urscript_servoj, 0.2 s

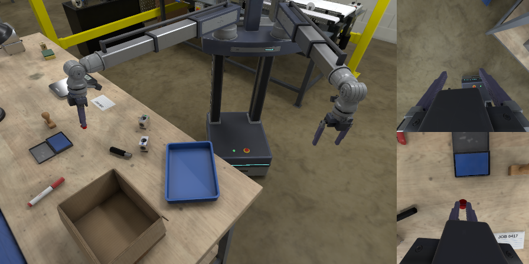R joints 47 230 223 -1 -79 7, 659 -835 974, 11 -16 -98, -81 -59 0, 15. L joints 0 155 187 0 -90 0, 793 169 971, 0 0 -100, 0 -100 0, 80. Torso joints 720. Camera 1444 -356 1663, -72 2 -69, 2 100 0
servoj([0.8227, 0.230, 0.223, -0.0248, -1.3735, 0.1155]) # right
rq_move(207) # right
servoj([-0.0004, 0.155, 0.187, -0.0006, -1.5714, 0.0003]) # left
rq_move(0) # left
set_torso([0.720])

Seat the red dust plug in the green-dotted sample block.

servoj([0.7967, 0.216, 0.209, -0.0590, -1.3538, 0.0716]) # right
rq_move(254) # right
